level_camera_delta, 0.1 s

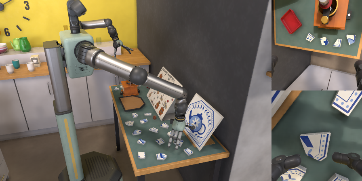R 240 873 1087, -2 100 -2, -48 -3 -88, 46, tips 0 -33 129, 23 101 131, 0 31 131, -23 101 131. L -138 579 1941, 34 94 -8, -92 32 -22, 126, tips 0 76 145, 23 -103 129, 0 -74 147, -23 -103 129. Base. Camera 903, -1 44 90, 100 3 0

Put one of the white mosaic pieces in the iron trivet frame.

R500500500500500499501t500500500i500502498m500501500r500502498 L500500500t500500500i500500500r500500500 B500500500
